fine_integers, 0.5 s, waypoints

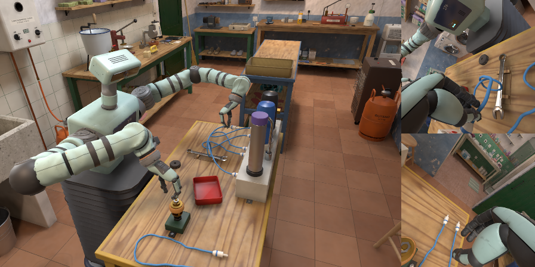R 473 -317 1073, 0 0 -100, 97 -26 0, 23, tips 13 22 104, 18 57 105, 3 57 105. L 527 232 1030, 16 -15 -97, 65 76 -1, 1, tips 13 -29 105, 21 -44 106, 6 -41 107. Base. Camera 772 -902 1662, -27 82 -50, 95 31 -2
47274,-31683,107345,-24882,-19109,17,2256,1287,2171,10444,1803,5658,10546,327,5715,10529,52663,23213,102961,10209,27484,-1285,112,1257,-2918,10538,2118,-4429,10621,568,-4150,10695,0,0,0

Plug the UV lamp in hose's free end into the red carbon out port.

47254,-31662,107361,-24875,-19099,33,2250,1281,2189,10446,1851,5714,10574,316,5659,10536,54741,31394,94078,7003,28234,-891,0,1964,-7350,7731,1347,-2226,9432,186,-1889,9119,2,1,0
